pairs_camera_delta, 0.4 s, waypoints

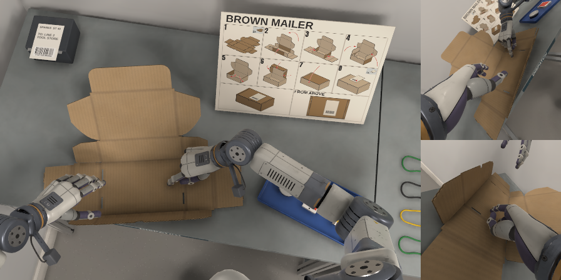R -49 102 1286, -14 35 93, -99 4 -16, 0, tips 32 78 94, 29 110 121, 5 40 64, -10 38 59, -22 37 55. L -315 158 1141, 10 23 97, -62 77 -12, 42, tips 68 -62 106, 25 -123 115, 4 -116 126, -15 -105 122, -33 -89 107. Camera 1245, -1 -33 -94

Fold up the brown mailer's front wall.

R: position x=+5 y=+5 z=+11 rotation rx=+0.2 ry=+2.6 rz=-1.3 thumb thumb_x=+1 thumb_y=+0 thumb_z=+0 index index_x=-1 index_y=-21 index_z=+5 middle middle_x=+0 middle_y=+0 middle_z=+0 ring ring_x=+0 ring_y=+0 ring_z=+0 little little_x=+0 little_y=+0 little_z=+0 | L: position x=+0 y=-1 z=+1 rotation rx=-0.1 ry=+0.0 rz=+0.0 grip=-17 thumb thumb_x=-9 thumb_y=-39 thumb_z=-29 index index_x=+3 index_y=-16 index_z=-13 middle middle_x=+1 middle_y=-27 middle_z=-15 ring ring_x=-3 ring_y=-38 ring_z=-22 little little_x=-7 little_y=-32 little_z=-20
